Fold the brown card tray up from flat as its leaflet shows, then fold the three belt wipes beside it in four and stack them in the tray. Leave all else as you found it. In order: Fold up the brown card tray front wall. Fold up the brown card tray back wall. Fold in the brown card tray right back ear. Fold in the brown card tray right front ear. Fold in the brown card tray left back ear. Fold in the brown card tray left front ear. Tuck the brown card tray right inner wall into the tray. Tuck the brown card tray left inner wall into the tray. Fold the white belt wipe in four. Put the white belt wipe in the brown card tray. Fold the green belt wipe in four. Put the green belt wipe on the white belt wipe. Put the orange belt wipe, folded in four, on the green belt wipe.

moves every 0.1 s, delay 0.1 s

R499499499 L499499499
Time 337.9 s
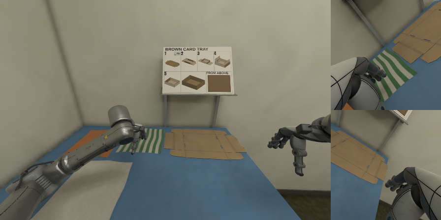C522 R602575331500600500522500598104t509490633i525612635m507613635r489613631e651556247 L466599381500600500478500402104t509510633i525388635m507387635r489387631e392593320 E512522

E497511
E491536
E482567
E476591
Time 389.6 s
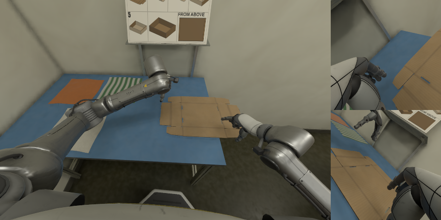C550 R578628328490596525465473590062t510498634i517606635m506547580r489543572e631611218 L503616380498600493469493405104t509510633i525387635m506387635r489387632e420596325 E505550

R499506499504500501500t502510497i499490500 L523512491500517500500
R499506499504500502500t502510494i499490497 L523512492500517499500
R499507499504500502500t503509491i500490493 L523512492500517499500
R500507499503500501500t502509491i500490491 L522512492500516499500
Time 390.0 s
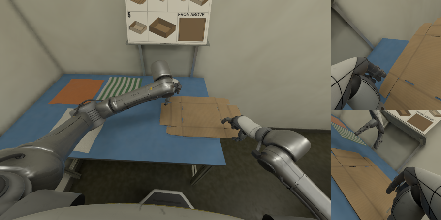C550 R578631328488595530466467588042t513512630i516592634m506547580r489543572e628614213 L513622377496600494446493416104t509510633i525387635m506387635r489387632e424597326 E505550

R500506499503500501500t501504495i500491491 L523512492501516499500
R499506499504500501500t501503497i500496495 L523512491500517499500
R499507499504500501500i500497498 L523512491500517499500
R499507499503500501500 L523512492500516499500
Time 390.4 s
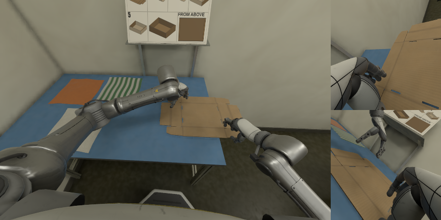C550 R578634328486593535466462586030t514518622i516582624m506547580r489543572e625616209 L523627373494600495427493432104t509510633i525387635m506387635r489387632e428597326 E505550

R499507499503500501500t500502500 L523512492500516499500
R499506500504500501500t499500502i500497499 L523512492500517500500
R499506500504500501500t500505501i501493498m500500498r500501497 L522511492500517500500
R499507499503500502500t500499500i500501500m501500500r500500499 L523511491500516499500
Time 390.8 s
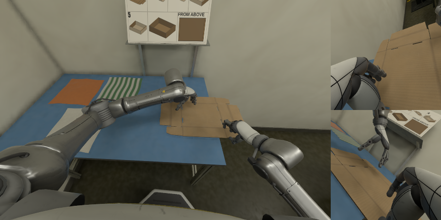C550 R578637329485591540467458584027t514519623i517579623m506547580r489543571e622618206 L534633370493600496412492453104t509510633i525387635m506387635r489387632e435596328 E505550

R498508499502500501500t500501499m500500501r500500501 L523512491500516499500
R498508500t500499499i499504501 L522512492500516499500
R499508501501500500500r500500501 L517509493500513499500
R499508501 L511505495500508499500
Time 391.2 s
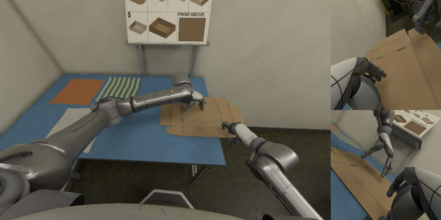C550 R578641329484589542467455583027t515521622i517581623m507547580r489543572e620619205 L543639367493600498403493475104t509510633i525387635m506387635r489387632e443594329 E505550

R498508501 L505504497500504500500
R498508501 L501504499
R498508501 L499505499
R499508501 L499507499
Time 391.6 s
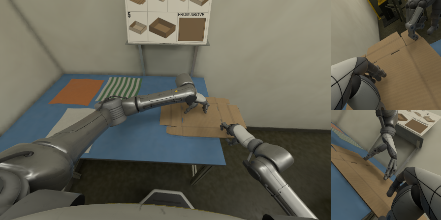C550 R578645330483589542467455583027t515521622i517581623m506547580r489543572e618620205 L546641366493600498402492481104t509510633i525387635m506387635r489387632e444594329 E505550

R499508501 L499508499
R498508501 L499508499
R498508501 L499508499
R499508501 L499507499
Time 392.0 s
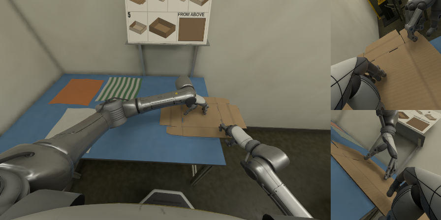C550 R577649331483589542467455583027t515521622i517581623m506547580r489543572e617622205 L546645366493600498402492480104t509510633i525387635m506387635r489387632e445596328 E505550

R499506501 L499505499
R499504500 L499506499500500500500
R499502500
hold
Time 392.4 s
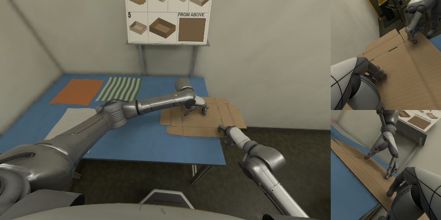C549 R577651332483589542467455583027t515521622i517581623m506547580r489543572e616622206 L546646367495600499402495480104t509510633i525387635m506388634r489387632e445597327 E505550

Lm501498501
hold
Lm500498502
R499499502 Lm500497502
R499499505
